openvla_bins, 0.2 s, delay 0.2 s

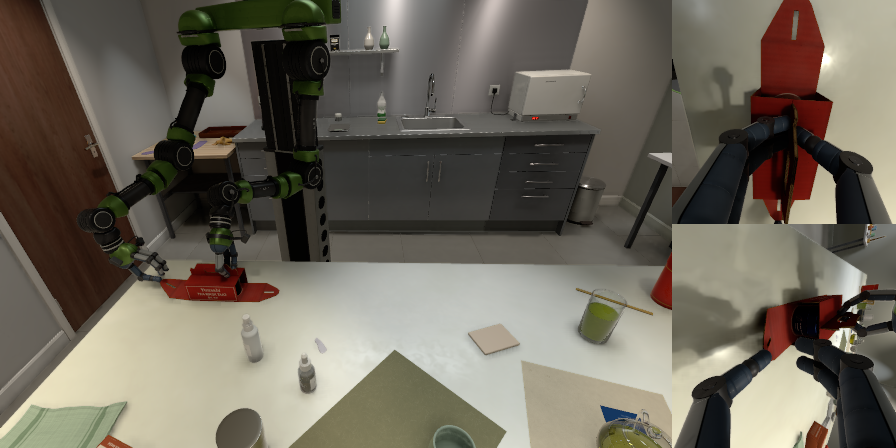R -558 158 1062, 82 54 20, 57 -69 -45, 26, tips 0 -22 146, 12 21 147, -12 21 147. L -331 145 1039, 5 89 46, -11 46 -88, 0, tips 0 15 143, 12 0 145, -12 0 145. Base. Camera 1605, -5 -87 -50

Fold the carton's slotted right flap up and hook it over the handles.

148 114 120 116 140 121 46 128 128 128 128 128 128 128 128 128 128 128 128 128 128 128 0 128 128 128 128 128 128 128 128 128 128 128 128
